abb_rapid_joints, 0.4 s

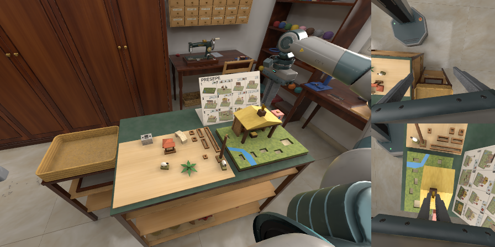R joints 107 83 -95 91 -88 101 -70, 484 -651 1058, 0 0 -100, 98 -22 0, 15. L joints 113 61 -88 122 -68 102 -116, 462 316 1150, 0 0 -100, 0 100 0, 128. Torso joints 715. Base. Head -27 41. Camera 129 -40 1447, 67 -34 -66, -45 -89 0
T_ROB_R: MoveAbsJ [106.5,83.3,-94.9,90.8,-88.0,101.4,-69.7], vmax, fine, tool0;
T_ROB_R: g_MoveTo 14.9;
T_ROB_L: MoveAbsJ [113.4,60.7,-88.2,122.0,-68.2,102.4,-116.0], vmax, fine, tool0;
T_ROB_L: g_MoveTo 128.0;
Set_torso [714.9];
Set_base [0.0,0.0,0.0];
Set_head [-27.0,41.5];

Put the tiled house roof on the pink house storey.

T_ROB_R: MoveAbsJ [109.3,78.0,-94.2,94.7,-84.9,104.4,-46.6], vmax, fine, tool0;
T_ROB_R: g_MoveTo 54.9;
T_ROB_L: MoveAbsJ [113.4,60.7,-88.2,122.0,-68.1,102.4,-116.0], vmax, fine, tool0;
Set_base [-0.2,0.0,0.0];
